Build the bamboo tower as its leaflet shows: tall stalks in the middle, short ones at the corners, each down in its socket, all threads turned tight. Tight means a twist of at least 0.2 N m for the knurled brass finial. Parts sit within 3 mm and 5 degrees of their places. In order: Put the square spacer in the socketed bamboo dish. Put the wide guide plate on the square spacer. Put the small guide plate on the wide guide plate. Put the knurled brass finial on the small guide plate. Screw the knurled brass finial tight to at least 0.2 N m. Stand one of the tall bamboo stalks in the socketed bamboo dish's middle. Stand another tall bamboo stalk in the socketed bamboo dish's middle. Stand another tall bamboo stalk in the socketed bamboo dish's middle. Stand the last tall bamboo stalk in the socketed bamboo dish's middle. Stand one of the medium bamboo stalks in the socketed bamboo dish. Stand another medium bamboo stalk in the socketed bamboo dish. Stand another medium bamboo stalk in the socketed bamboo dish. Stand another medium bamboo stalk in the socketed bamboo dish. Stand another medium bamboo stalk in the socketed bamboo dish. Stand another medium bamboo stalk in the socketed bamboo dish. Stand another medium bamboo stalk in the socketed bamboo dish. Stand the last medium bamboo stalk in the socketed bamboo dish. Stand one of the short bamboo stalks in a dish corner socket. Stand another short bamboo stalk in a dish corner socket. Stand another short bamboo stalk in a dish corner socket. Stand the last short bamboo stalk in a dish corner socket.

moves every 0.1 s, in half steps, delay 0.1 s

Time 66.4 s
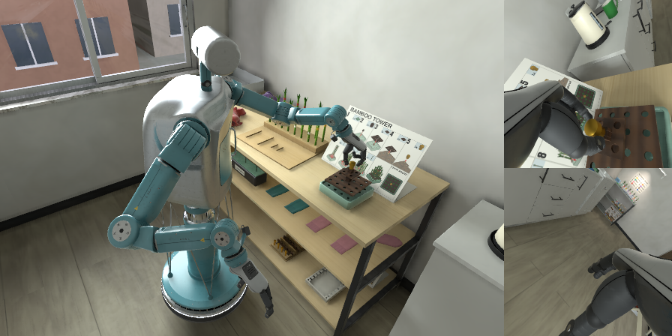C535 R509706382499600500573500431096t515488623i521606624m504606625e419668406 L611680521500600499400500507018t515476624i515430625m506456574e540652576

L500500500502398501500
L498500499502406501500e501446408
L498500499502416501500e499426413
L499498502503442500500
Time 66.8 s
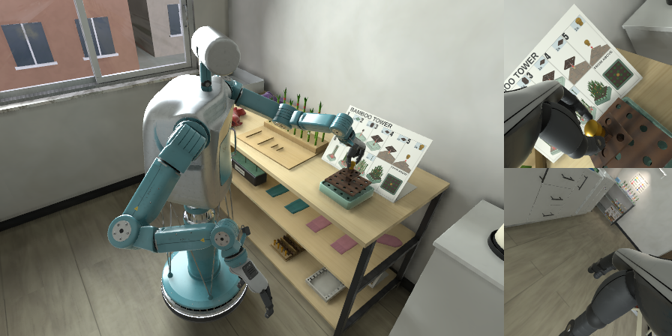C535 R509706382499600500573500431096t515488623i521606624m504606625e419668406 L611680521500600499421499438018t515476624i515430625m506456574e541646558

hold
L499500502
L499500502500500500500
hold
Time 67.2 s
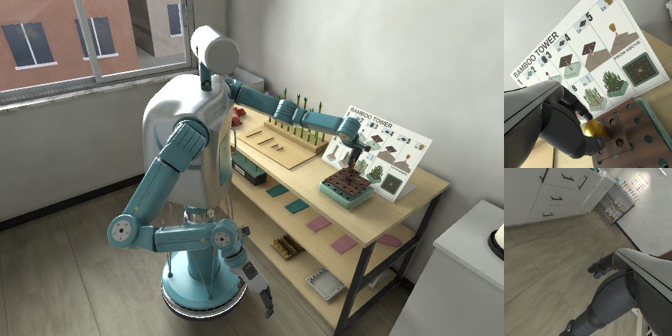C535 R509706382499600500573500431096t515488623i521606624m504606625e419668406 L611679521500600500439500421018t515476624i515430625m506456574e540638549

Lt500499500i500502500
Lt500495500i500505500
Le505492504
Li500505500
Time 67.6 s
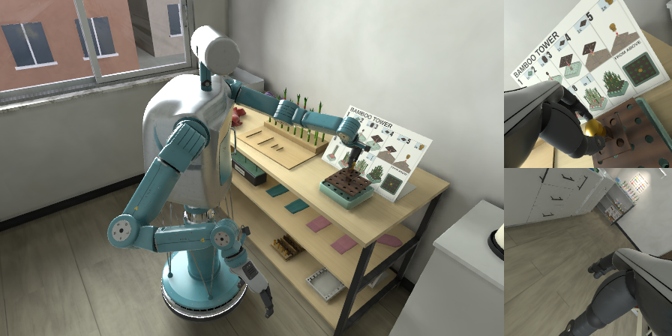C535 R509706382500600500573500431096t515488623i521606624m504606625e419668406 L611679521500600500439500420016t516475624i515432625m506456574e540639549

L502500501t500501500i500505500
Lt500496499i500505499
Lt500490497i501509497m500500497
Lt501484496i502513496
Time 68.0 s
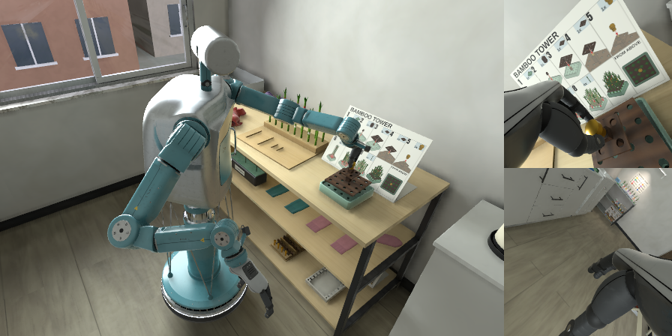C535 R509706382500600500573500431096t515488623i521606624m504606625e419668406 L611679521500600500439500420012t515473624i515436626m506456574e541638550

L500500500500502500500i502512496m500500497
L503498500500528500500t501485496i502513496m500500497e513510544
L503500500500562500500m500500497e520520589
L502500501500586500500t502485496m500500497
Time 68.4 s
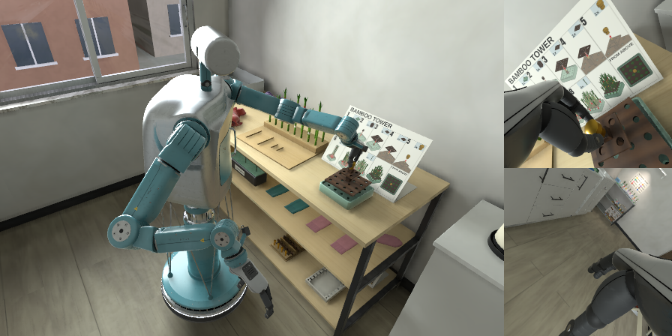C535 R508706381500600500573500431096t515488623i521606624m504606625e419668406 L611679521500600500429500430011t515472624i515436625m507456570e542639553

L501500498499598502500
L501500498499604502500m500500497
L501500498499606502500
L501500498498606499500
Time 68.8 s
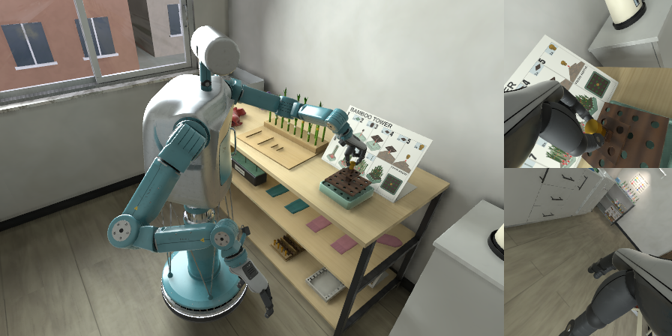C535 R509706382500600500573500431096t515488623i521606624m504606625e419668406 L611679521500600500400500493011t516472624i515436625m507456567e543644575

L500500497498606499500m500500497
L500500497497606500500
L501500496499604502500
L501500496498598499500
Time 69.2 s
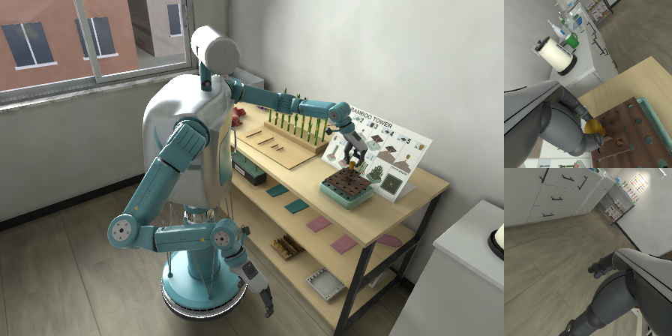C535 R509706382500600500573500431096t515488623i521606624m504606625e419668406 L611680521499600500423499564011t516471624i515436625m507456564e542644586

L500500497498588499500
L500500497500580500500
L498500496500558500500
L498498496498528499500t499486496m500499499
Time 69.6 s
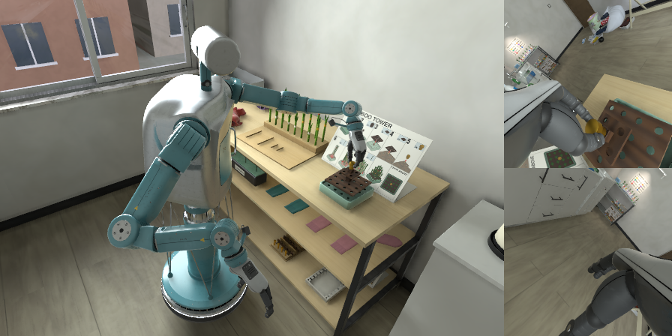C535 R509706382499600500573500431096t515488623i521606624m504606625e419668406 L611680520500600500474500597011t517472624i515437625m507456563e545639577

L500498497500508500500
hold
hold
Li502512496
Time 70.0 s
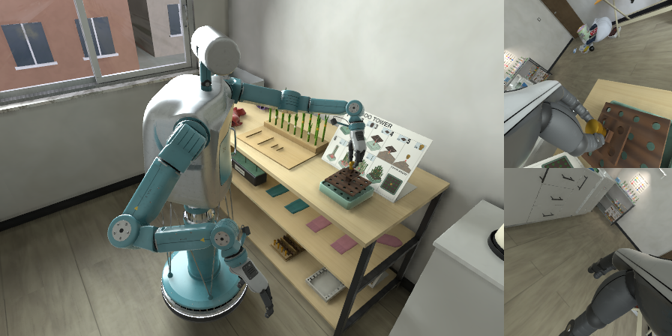C535 R509706382500600500573500431096t515488623i521606624m504606625e419668406 L611679520500600500481500598011t516472624i515437625m507455562e545636573

L497500497t500493499i501506499
L497500497500494500500t500501500i500499500
L498500499500468500500e496518546
L497502500502438501500t501501500i500498500
L497502500500420500500t501501500i500497500e484538560
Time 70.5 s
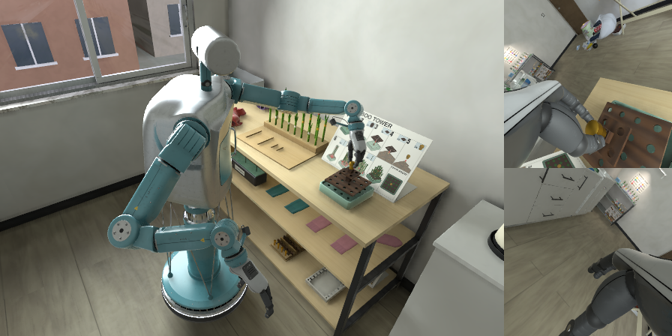C535 R509706381499600500573500431096t515488623i521606624m504606625e419668406 L611679520500600500472500596015t515475625i515436625m507455562e545638577

L499502502500408500500t501503500i500496500
L500500500500402500500t500502500m500500501
L500500500500398500500m500501504
L500500500498396499500t499500500i500499500m500502507
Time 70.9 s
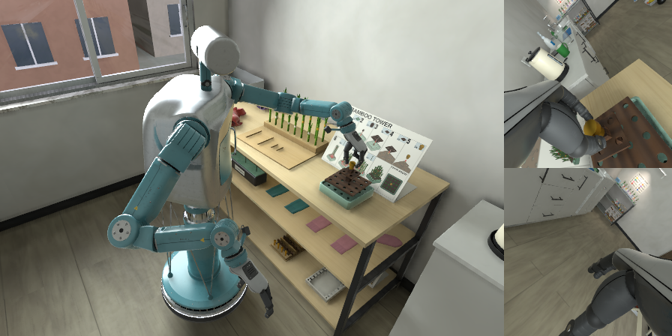C535 R509706382500600500573500431096t515488623i521606624m504606625e419668406 L610680520500600501420499560018t516477625i515432625m507455563e542644586

L501500498498394499500i500499500m500502508
L501500498500394500500m499500506
L500498500502394501500m499500502e506480411
L499498502502396501500m500500502
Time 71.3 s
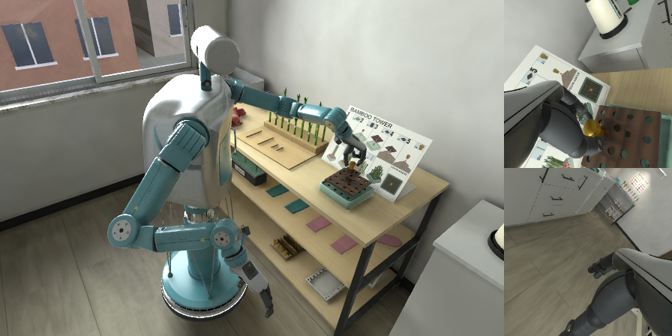C535 R509706382499600500573500431096t515488623i521606624m504606625e419668406 L611680520500600499401500488018t516477625i515430625m507457571e543645576

L499498502503404500500m500500502
L498502499502414501500e489454395
L497500500502444501500m500499502
L499498502503476500500
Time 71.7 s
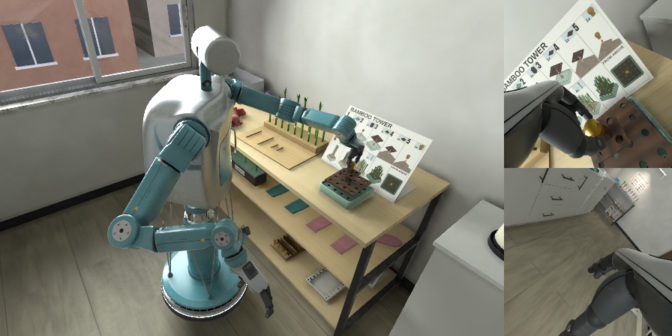C535 R509706382499600500573500431096t515488623i521606624m504606625e419668406 L611680520500600499431499427018t516477625i515430625m506457573e542638555

L499500502
L500502500500500500500
Lt500497500i500501500
Lt500494500i500505500
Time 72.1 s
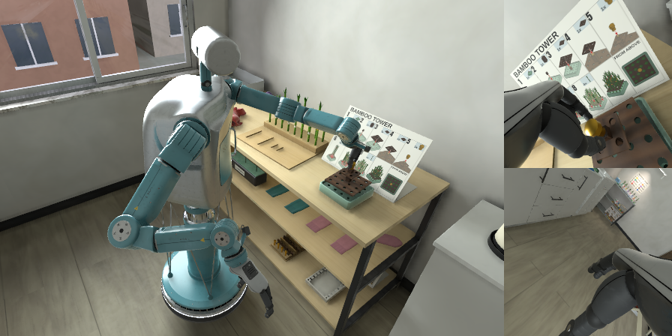C535 R509706382500600500573500431096t515488623i521606624m504606625e419668406 L610679520500600500439500420018t516477625i515430625m506456574e542636551

hold
Lt500495500i500505500e502492504
Lt500499500i500501500
Lt500494498i501507498m500500499
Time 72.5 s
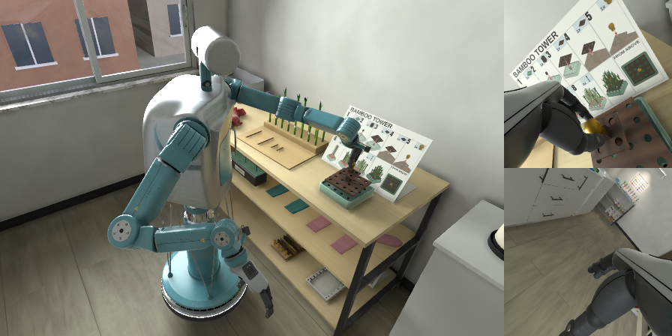C535 R509706382500600500573500431096t515488623i521606624m504606625e419668406 L610680520500600500439500421012t516472625i515433626m506456574e542635551

Lt501488496i502512496m500500497
Lt501486496i502515496
L500498500500502500500i502513496m500500497
L500498500500528500500t500490498i501510498m500500497
L500498500500560500500t500495499i501505499m500500497e517520586
L499500502500582500500t500494498i500506498m500500497
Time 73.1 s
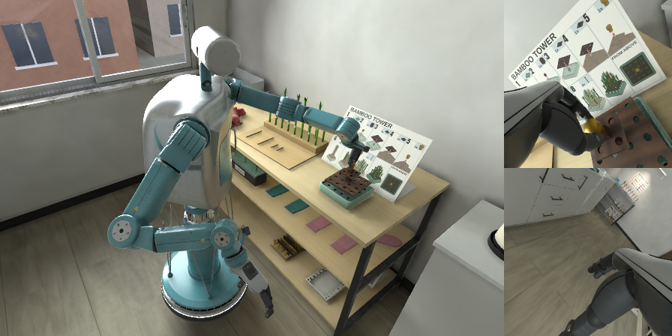C535 R509706381500600500573500431096t515488623i521606624m504606625e419668406 L611680520500600500433500425010t516471624i516435625m507456570e543636555

L499500502499594502500t500492498i501508498m500500497
L500500500499602502500t500490497i501509497m500500497
L500500500499604502500t500489497i502511497m500500497
L500500500500606500500t500488497i502513497m500500497
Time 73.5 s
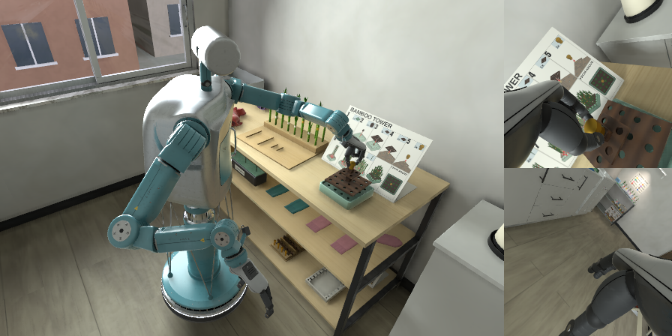C535 R509706382500600500573500431096t515488623i521606624m504606625e419668406 L610680520500600500402500482011t516471624i515434625m507456566e544640576

L500500500497606500500t500487496i502514496
L500498500497604500500m500499498
L503498500497600500500
L503498500499596502500
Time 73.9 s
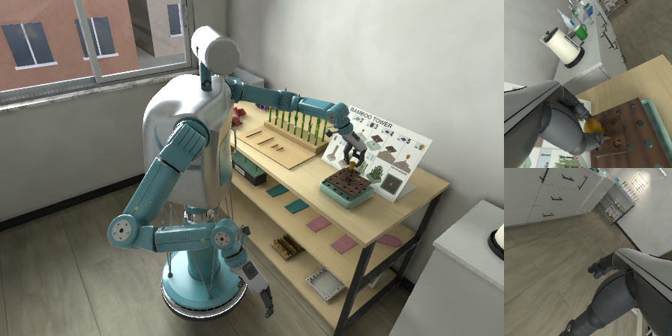C535 R509706382500600500573500431096t515488623i521606624m504606625e419668406 L610680521500600501416500555010t516470624i515434625m507456563e543641588

L501498498500588500500
L503498500498582499500
L501498498498564499500
L500498497498534499500
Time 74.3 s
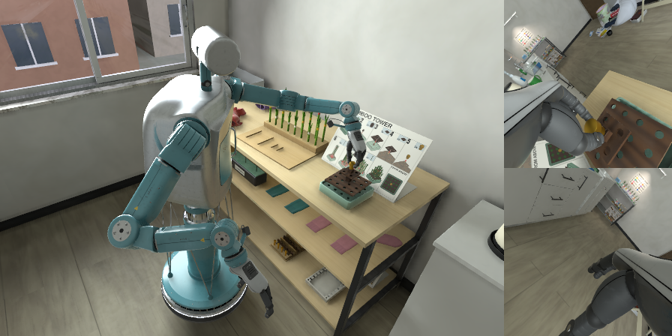C535 R509706382499600500573500431096t515488623i521606624m504606625e419668406 L611680521500600500467500594011t517470624i515435625m507455563e545638580

hold
hold
hold
Lt499492498i501507498
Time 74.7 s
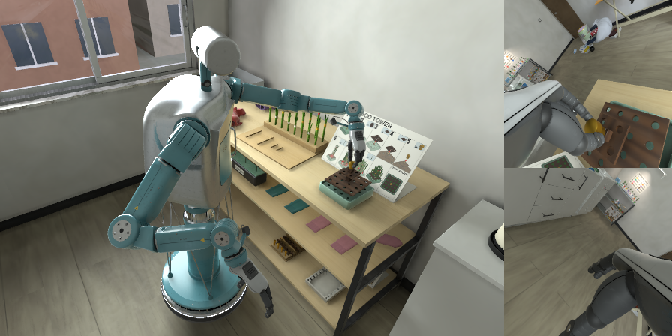C535 R509706382499600500573500431096t515488623i521606624m504606625e419668406 L611680520500600499481501598011t517471624i515436625m507455563e545636575

Lt500499500i500501500
Lt500501500i500499500
Lt500501500i500498500
L500500500t500501500i500498500
Lt500501500i500497500
Li500499500
Lt500501499i500499500
hold
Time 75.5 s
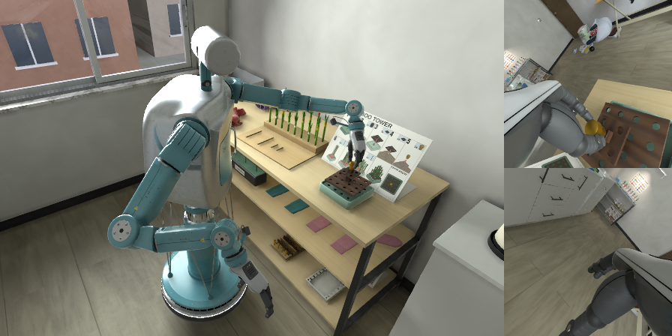C535 R509706382500600500573500431096t515488623i521606624m504606625e419668406 L611680520500600499481501598016t516475624i515432625m507455563e545636575

Lt500501500m500500501
L502500501502486501500t499501500i500499500m500501505
L502500501502456501500m500502507
L499502502500432500500i500499500m500502508
L499502502498418499500m500500506
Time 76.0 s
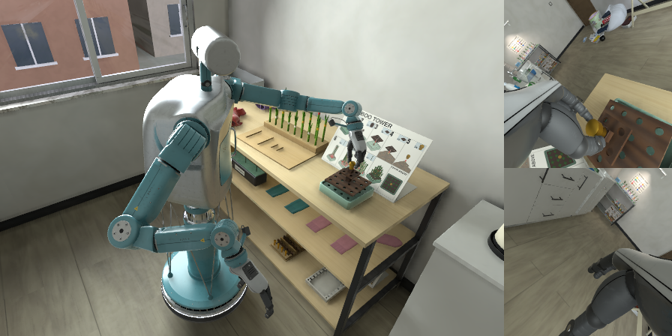C535 R509706381500600500573500431096t515488623i521606624m504606625e419668406 L611680520500600501461499592017t516476624i515431625m507457568e545638579

L500500500500410500500m500499504
L498500499500404500500m500500502
L498500499498400499500m499500502
L500500500498396499500
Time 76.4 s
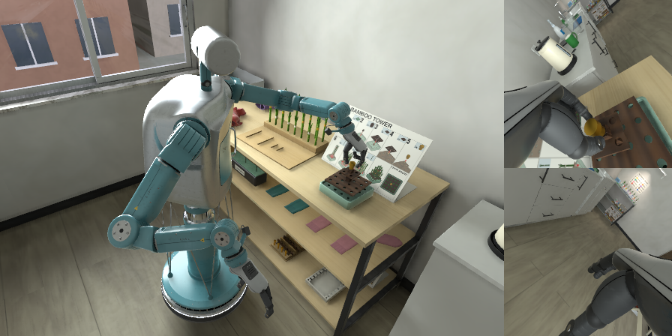C535 R509706382500600500573500431096t515488623i521606624m504606625e419668406 L610680521500600501413499549017t516476624i515430625m507457573e543641588

L503500500500394500500
L501498498500394500500
L500498500500394500500
L500498500500398500500e499478398
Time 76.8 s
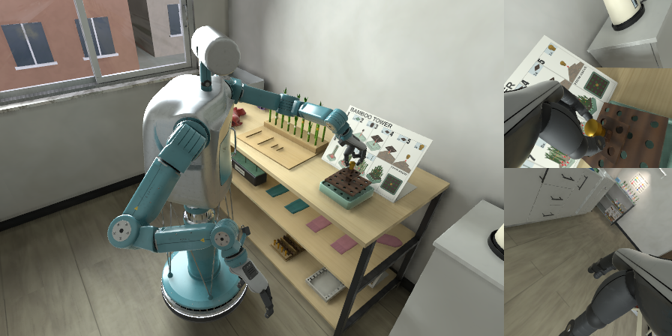C535 R509706382499600500573500431096t515488623i521606624m504606625e419668406 L611680521500600499403500475017t516476624i515430625m506457574e544641577

L500500500502406501500
L497500500502418501500e486458395
L496500499502450501500
L499498502
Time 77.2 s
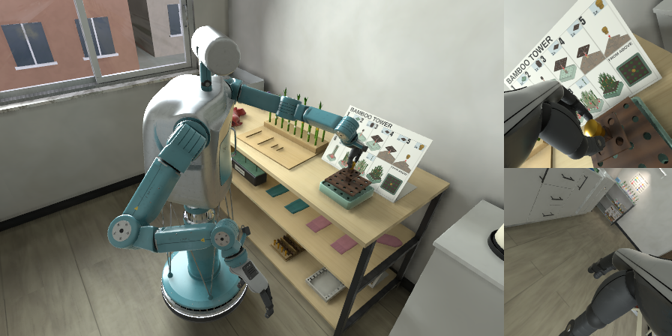C535 R509706381499600500573500431096t515488623i521606624m504606625e419668406 L611680521500600499437499423017t516476624i515430625m506457574e543636555

hold
L500502503500500500500
hold
L498500499
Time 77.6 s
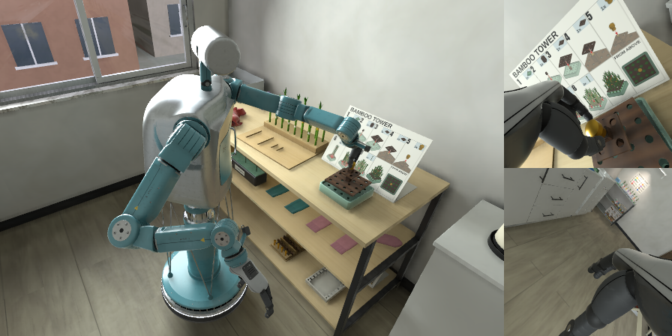C535 R509706382499600500573500431096t515488623i521606624m504606625e419668406 L611680521500600500439500421017t516476624i515430625m506457574e542634552

hold
hold
Lt500496500i500504500
hold
Li500504500e503492500
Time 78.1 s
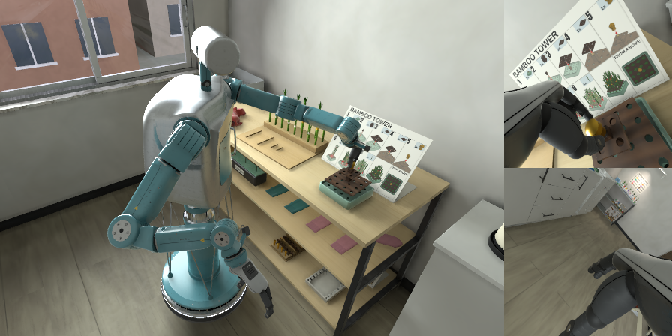C535 R509706382500600500573500431096t515488623i521606624m504606625e419668406 L611680521500600500439500421015t516474624i515432625m506457574e542634552

Lt500502500i500504500
Li500505500
Lt499500500i500501500
Lt500494499i501505498m500500499
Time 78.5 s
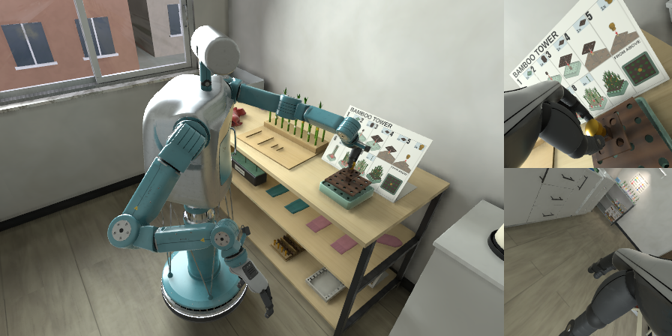C535 R509706382499600500573500431096t515488623i521606624m504606625e419668406 L611680521500600500439500421014t516475624i515435626m506457574e542633552

Lt500488498i501510497m500500497
Lt501486497i502513496
Lm500500497
L503500500500518500500t501487497i502513496m500500497
L503500500500552500500m500500497e517512577
L503500500500580500500m500500497
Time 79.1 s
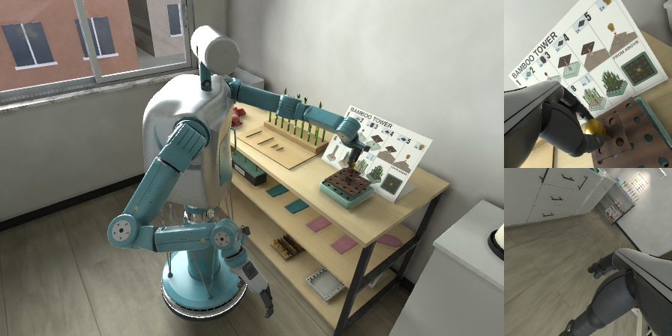C535 R509706381500600500573500431096t515488623i521606624m504606625e419668406 L611680521500600500436500423011t515472624i516436625m506456570e543634554

L500502500500596500500m500500497
L501502498500602500500
L501502498499604502500t502486496m500500497
L501500498499606502500
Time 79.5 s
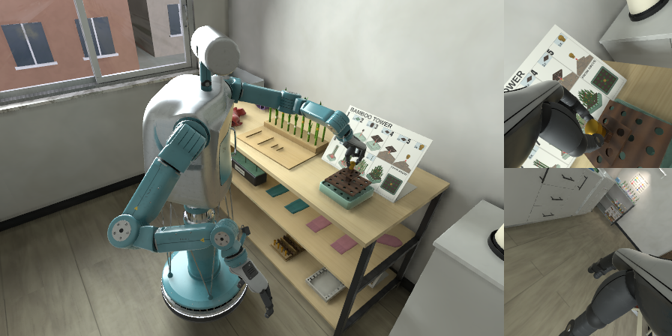C535 R509706382500600500573500431096t515488623i521606624m504606625e419668406 L611680521500600500402500478011t515472624i516437625m506456567e545637576

L501500498498606499500m500500497
L501500498498604499500
L501500498499598502500
L503500497500594500500m500499499
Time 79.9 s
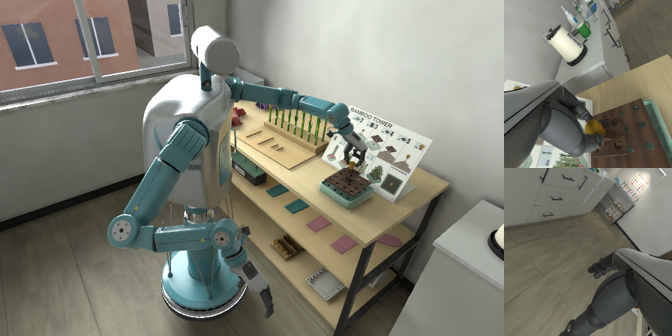C535 R509706382500600500573500431096t515488623i521606624m504606625e419668406 L611680521500600500414500552011t516472624i516436625m506456564e544638588

L501500496498588499500
L500500497498580499500
L500500497500570500500
L500500497500546500500
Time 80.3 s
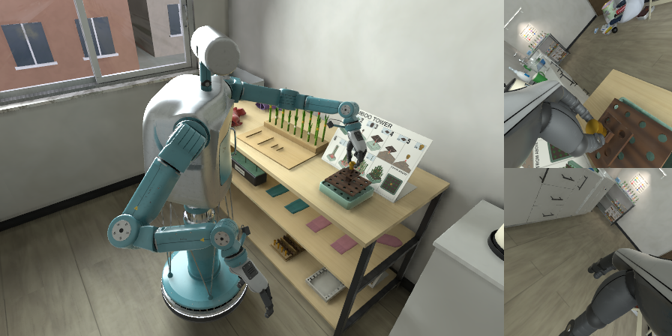C535 R509706382500600500573500431096t515488623i521606624m504606625e419668406 L611680520500600500462500593011t517472624i516437625m506455563e545637581

hold
hold
hold
L497500497t499493498i500506498
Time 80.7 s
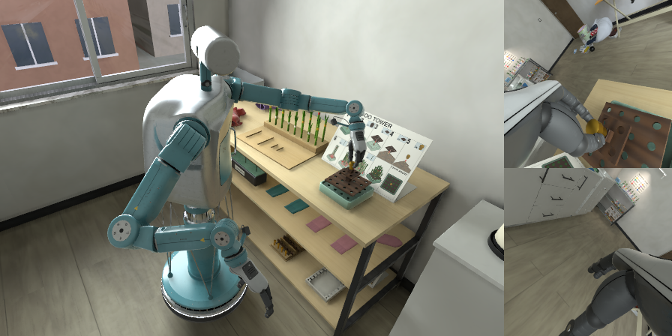C535 R509706382500600500573500431096t515488623i521606624m504606625e419668406 L611680520500600499481501598011t517473624i516437625m506455563e546634574

L496500499503494500500t499500500i500501500
L497502500503468500500t500501500i500499500
L497502500500438500500t501501500i501498500e493518572
L496502502499420502500t501501500i500498500
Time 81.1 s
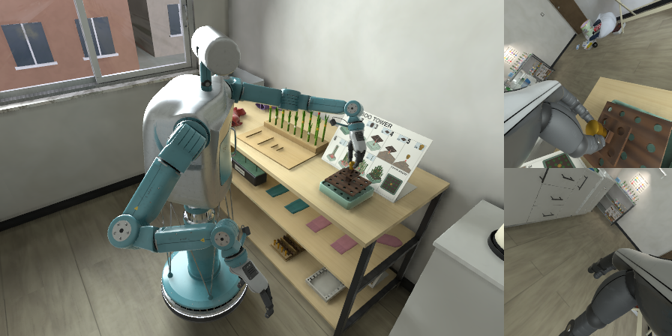C535 R509706381500600500573500431096t515488623i521606624m504606625e419668406 L611680520500600501472500596014t516475624i515436625m506455563e545636578

L497502500499414502500t501502500i500498500e490512546
L500500500500410500500t501501500i500498500
L502500501500402500500t500501500
L502498501498396499500
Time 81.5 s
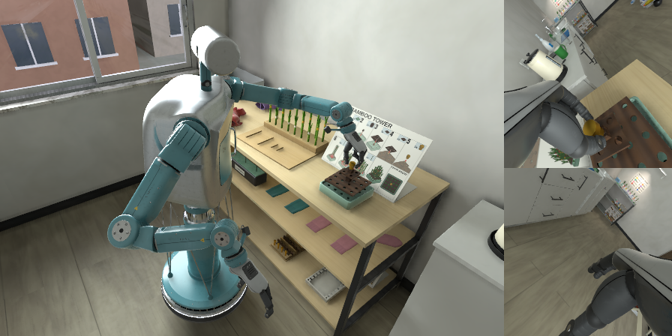C535 R509706382500600500573500431096t515488623i521606624m504606625e419668406 L610680520500600501422499563017t517476624i516433625m506455563e543639588

L500498500498396499500m500500501
L500498500500394500500
L500500500502394501500e507488410
L500500500502396501500m500500501
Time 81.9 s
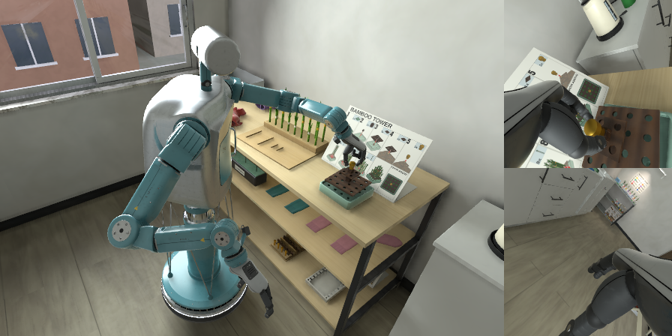C535 R509706382499600500573500431096t515488623i521606624m504606625e419668406 L611680520500600499400500492017t517476624i516433625m506455563e545639579

L500500500503404500500m500501501
L497500500502410501500t499500500i499499500m500501504e485470386
L497500500502436501500m500500506
L497498500501470498500i500498500m500500506
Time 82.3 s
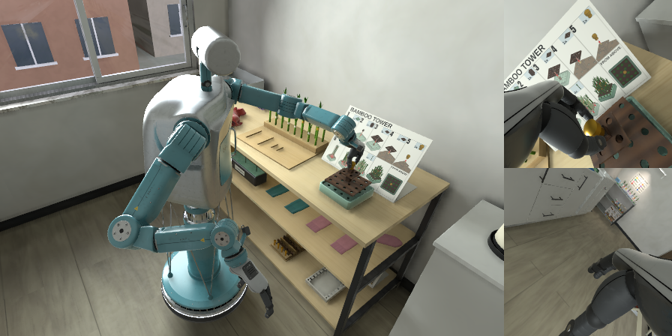C535 R509706382499600500573500431096t515488623i521606624m504606625e419668406 L611680520500600499429499429017t517476624i516432625m506456565e544635558

Lt499500500i500499500m500500505
Li500499500m500501504
Lm500500504
Lt500495500i500504500
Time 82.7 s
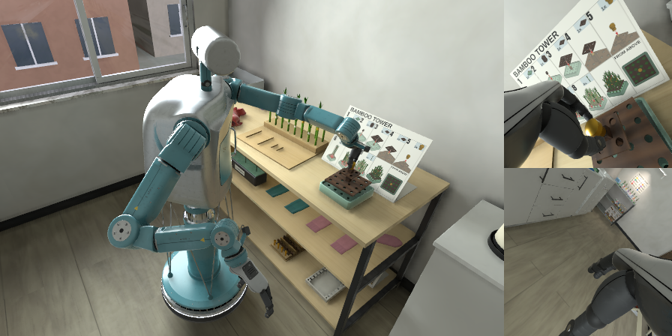C535 R509706382499600500573500431096t515488623i521606624m504606625e419668406 L610680521501600500439500420018t516476624i515430625m506457572e543633552

Li500504500e501490498
hold
Lt500496500i500504500
Lt500501500i500504500
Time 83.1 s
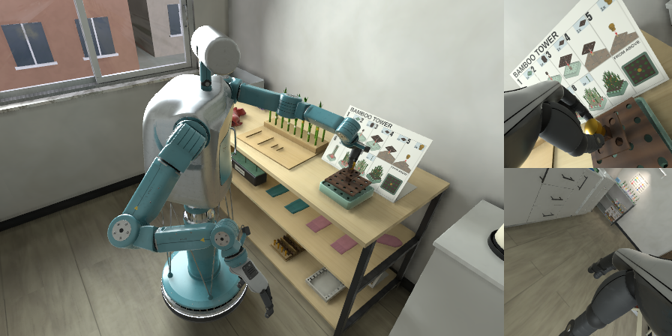C535 R509706382499600500573500431096t515488623i521606624m504606625e419667406 L610680520501600500439500421013t516473624i515433625m506457574e543632552

Lt500497499i500503499
Lt500491498i501508498m500500497
Lt501485496i502512496
L500500500499520502500i502512496m500500497
L500500500500554500500t501486496i502514496m500500497
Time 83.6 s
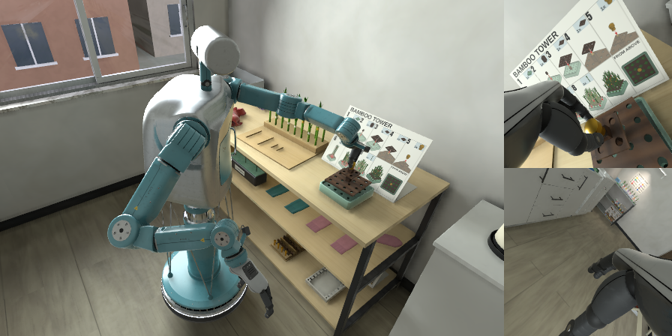C535 R509706382500600500573500431096t515488623i521606624m504606625e419668406 L610680520500600500438500421010t516470624i516434625m506456572e543632552

L502500501500572500500m500500497
L502500501500562500500m500500497e512504577
L500500500500544500500m500500497
L500500500500536500500
